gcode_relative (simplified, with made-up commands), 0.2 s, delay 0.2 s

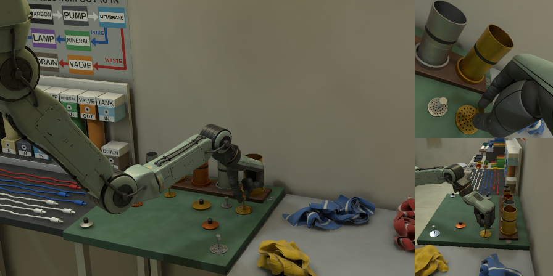R 768 -74 54, 4 0 -100, 100 -9 4, 0, tips 20 43 149, 21 73 150, 8 52 90, -13 48 80. Base. Camera -595 -1107 895, 71 61 -36, 64 -77 -4

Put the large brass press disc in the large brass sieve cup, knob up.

G91 G1 X-0.1 Y0.0 Z16.4 A0.0 B0.0 C0.0 S0.2
M100 (thumb) 0.4 5.8 -2.6
M100 (index) 0.3 -6.5 -2.6
M100 (middle) 0.9 -0.5 -2.6
M100 (ring) 0.0 -0.2 -3.6
